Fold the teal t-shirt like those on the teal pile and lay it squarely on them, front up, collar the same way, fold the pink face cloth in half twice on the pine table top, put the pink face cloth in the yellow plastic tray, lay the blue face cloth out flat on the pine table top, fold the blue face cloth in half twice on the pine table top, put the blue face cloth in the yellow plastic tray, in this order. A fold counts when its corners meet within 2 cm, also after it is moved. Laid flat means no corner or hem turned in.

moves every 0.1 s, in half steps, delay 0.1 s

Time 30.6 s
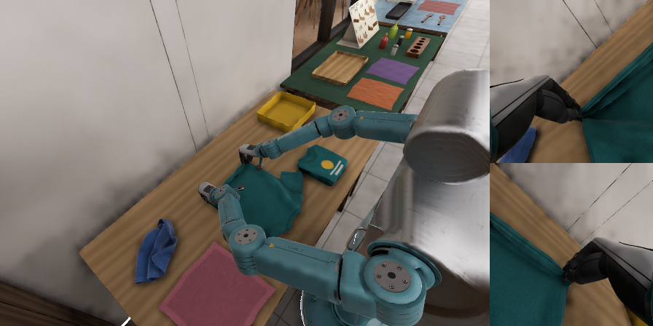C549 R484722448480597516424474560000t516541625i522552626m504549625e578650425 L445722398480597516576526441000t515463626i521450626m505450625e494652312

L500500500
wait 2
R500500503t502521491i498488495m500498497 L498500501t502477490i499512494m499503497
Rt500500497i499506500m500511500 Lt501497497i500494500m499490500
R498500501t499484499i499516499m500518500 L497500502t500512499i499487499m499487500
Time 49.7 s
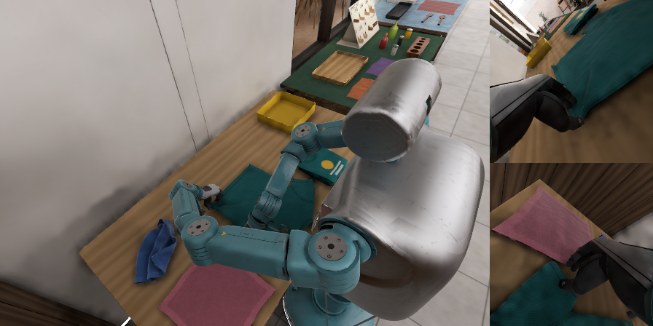C549 R487722340500600500415500447029t515525625i521568625m504569625e544657414 L453722391500600501438500421029t515475624i521431625m504431625e465646316

R500508500 L498510501
R500516500e508522497 L500514503
R500516500e512528496 L500514503
R500516500e512526496 L500516503
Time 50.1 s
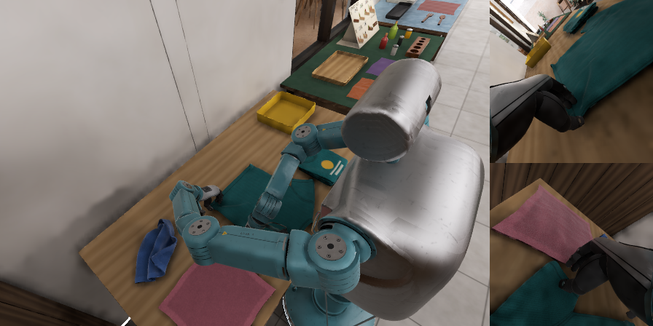C549 R487724340500600500415500447029t515525625i521568625m504569625e545659413 L452724391500600500438500421029t515475624i521431625m504431625e466648317

R500514500e511520494 L500514503
R500514500e509516495 L500514500
hold
R500502500
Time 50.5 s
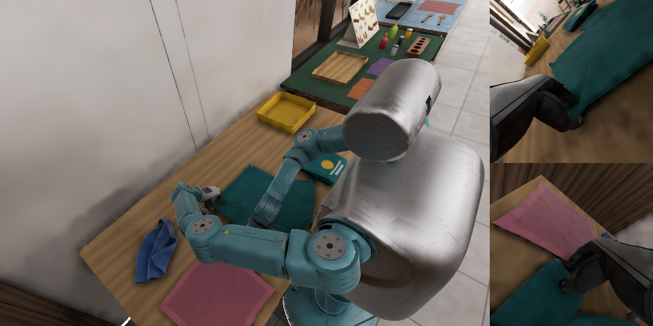C549 R487727340500600500415500447029t515525625i521568625m504569625e547663412 L452726392500600501438501421029t515475624i521432625m504432625e467650319

hold
Li500499501m500499501
Rt500507500i500496500m500496501 Lt500495500i500504500m500504500
hold
Ri500495500m500495500 Lt500495500i500505500m500505500
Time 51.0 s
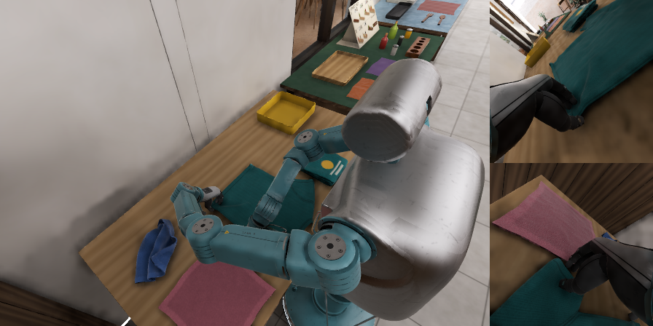C549 R487727340500600500415500447025t515527625i521567625m504567625e547664412 L452726392500600501438501421025t515473624i521433625m504434625e467650319

Rt500506500i500495500m500494500 Lt500495500i500505500m500504500
Rt500505500i500495500m500494500 Lt500496500m500504500
Rt500506500i500495500m500495500 Lt500495500i500505500m500505500
Rt501506500i500495500m500494500 Lt500495500i500505500
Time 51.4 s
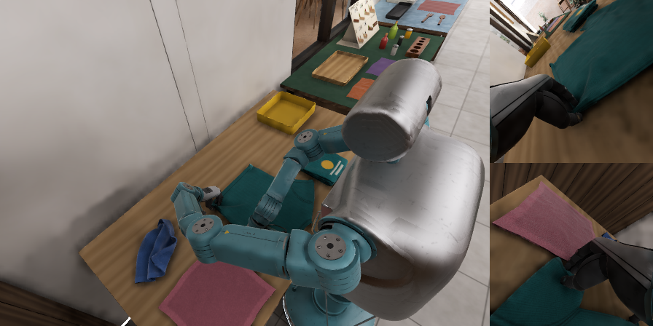C549 R487727340500600500415500447012t515533625i521561625m504560626e547664412 L452726392500600501438501421014t516468625i521438625m504439625e467650319

Rt501506500i500495500m500494500 Lt500495500i500505500m500505500
Rt500507500i500495500m500494500 Lt499495500i500505500m500505500
Rt500507499i500494500m500494499 Lt499495500i500505500m500505500
Rt500509499i500494500m500494499 Lt500495500i500506500m500505500
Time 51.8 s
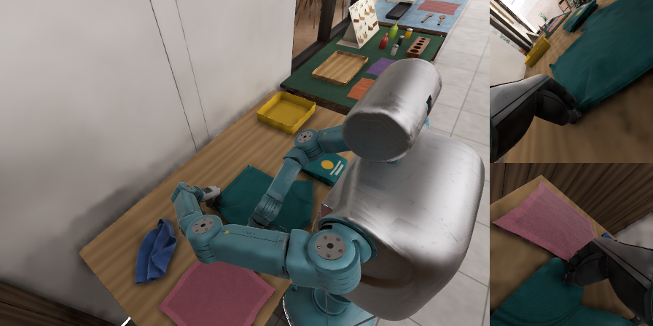C549 R487727340500600500415500447001t515539625i521555626m504554626e547663412 L452726392500600501438501421004t515462625i521444626m504444625e467650319

Ri500493499m500494500 Lt500493500i500506500m500505500
Rt501504499i500495499m500498500 Lt500492499i500506499m500506500
Rt501515495i499489496m501495497 Lt500496499i500502499m500506500
Rt503528490i497481492m501489495 Lt501491497i499507498m500503499
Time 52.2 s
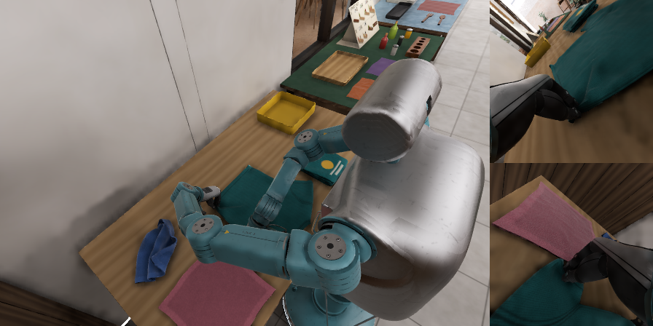C549 R487727340500600500415500447000t515539626i522553626m504551627e547663412 L452726392500600501438501421000t515461626i522446627m504448626e467650319

Rt504537484i496476488m501487493 Lt502480493i498514495m501505497
Ri496478489 Lt503469487i497520491m501508494
Ri495479489m501487493 L499508496497500500500t504465484i497523489m501510494
hold
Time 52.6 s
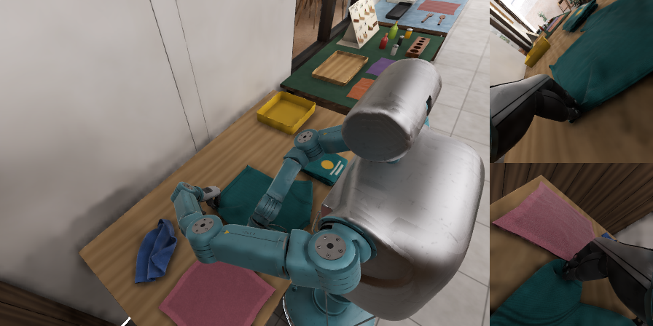C549 R487727340500600500415500447000t515542626i522549625m506551627e547664412 L452726392500600501438501421000t515461626i523448626m504449625e467650319

Li496522490
hold
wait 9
R502494503500498500500 L499504498
R504484505e506504511 L500498500
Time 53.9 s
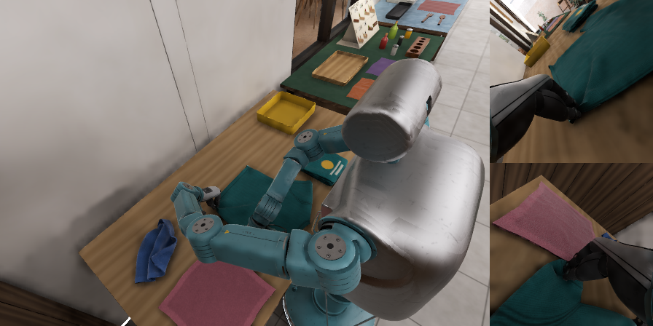C549 R487727340500600500415500447000t514542626i522550625m503550626e547664412 L452726391500600500438500421000t514461626i521448626m504450625e467650319

R505476509500496500500e510512513 L501494502
R506472511500496500500e514514514 L502490503
R510470513500494500500e515510516 L504488505
R512468516500494500500 L504486505
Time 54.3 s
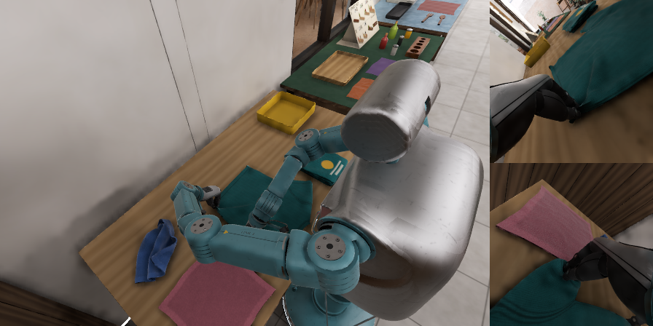C549 R488722342500600500417500445000t514542626i522550625m503550626e549665415 L453725392500600500438500421000t514461626i521448626m504450625e466649318

R514468517500492500500 L505484506
R516466520500490500500 L503484508
R519466524500490500500 L505484509
R521468527500488500500 L507486509
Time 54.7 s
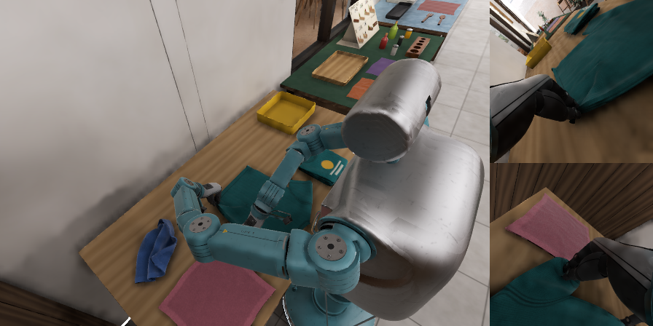C549 R491715345500600500420500440000t514543625i522549625m503550626e551664421 L454722393500600500438500421000t514461626i521448626m504450625e466647318

R523470533500486500500 L509486511
R524472534500484497500 L509486511
R527476537500484497500 L510488513
R530480538500484500500 L510490513
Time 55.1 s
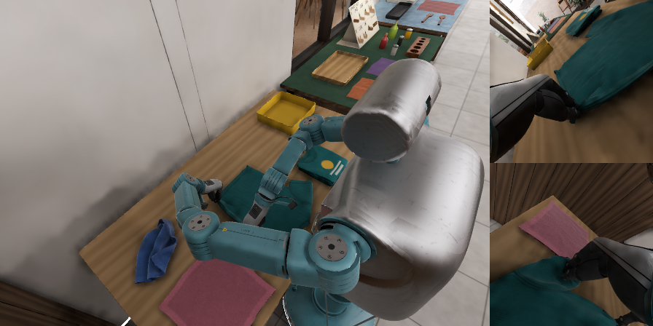C549 R496708352500600500426500432000t514543625i522549625m503550626e554659429 L455719395500600500438500421000t514461626i521448626m504450625e466645319

R531484539500482500500 L511492514
R532488541500480500500 L511494514
R531496542500480500500 L511496514
R531502542499482498500 L510498515
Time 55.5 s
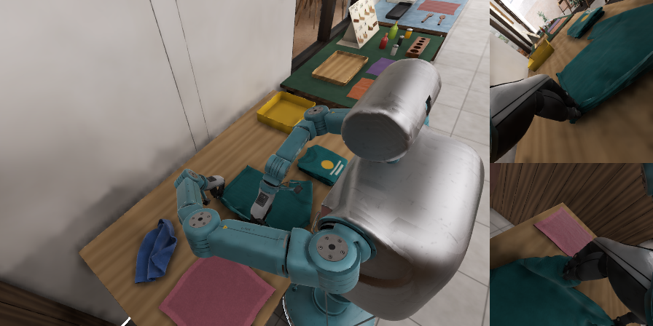C549 R502705360499600500436499423000t514543625i522549625m503550627e559656438 L458717398500600500438500421000t514461626i521448626m504450625e466644320

R531506539500482497500 L510500515
R531512539502482499500 L510502513e503494513
R528518536500484500500 L510504513
R526520536500484500500 L509506511
